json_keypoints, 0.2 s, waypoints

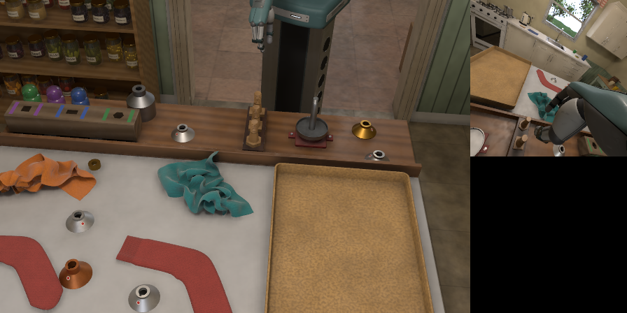R 541 202 346, -2 19 -98, 99 11 0, 20, tips 16 22 124, 16 71 125, 6 44 73. Base. Camera 1675 824 1163, -60 -38 -70, -54 84 0
{"arm": {"points": [543.7, 179.8, 463.4, 521.1, 200.1, 345.6, 561.1, 204.3, 345.5], "thumb": [15.6, 21.9, 123.8], "index": [16.1, 70.7, 124.7], "middle": [6.3, 43.6, 72.6]}, "base": [0.0, 0.0, 0.000]}

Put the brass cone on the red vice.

{"arm": {"points": [525.2, 228.8, 425.3, 495.8, 249.3, 307.6, 549.4, 255.0, 307.6], "thumb": [15.2, 12.9, 124.4], "index": [15.0, 80.7, 125.6], "middle": [6.3, 43.5, 74.1]}}
